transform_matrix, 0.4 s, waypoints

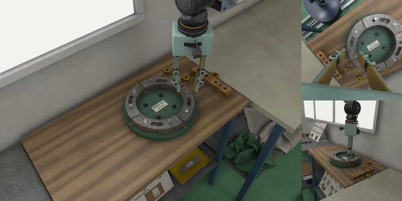R 38 -666 916, 0 0 -100, 74 -68 0, 52. Base. Camera 554 -224 1585, -41 -53 -74, -76 65 -5
matrix: 0.676 0.737 0.001 0.038 0.737 -0.676 -0.001 -0.666 0.000 0.002 -1.000 0.916; gripper: 0.052
base: 0.000 0.000 0.000

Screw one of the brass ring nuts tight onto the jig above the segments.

matrix: 0.194 0.981 0.001 0.011 0.981 -0.194 0.001 -0.692 0.001 0.000 -1.000 0.926
